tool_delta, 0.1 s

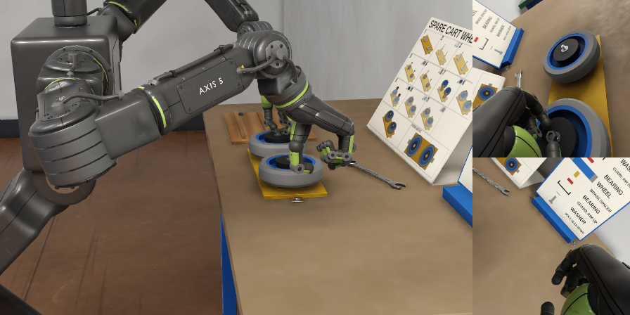R 124 389 1110, -1 100 0, 93 1 36, 13, tips 18 27 107, 17 67 107, 7 43 74, -10 40 66, -22 39 59. L 84 459 1575, -1 100 0, -57 0 82, 7, tips 17 -31 106, 18 -63 108, 7 -43 74, -10 -41 66, -21 -39 59. Base. Camera 508, -1 31 95, 100 2 0

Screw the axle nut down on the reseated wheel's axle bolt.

R500500500500500500501t499500499i500500500m500500500r500500500l500500500 L500501500500500483501t500500500i500500500m500500499l500500500 B500500500
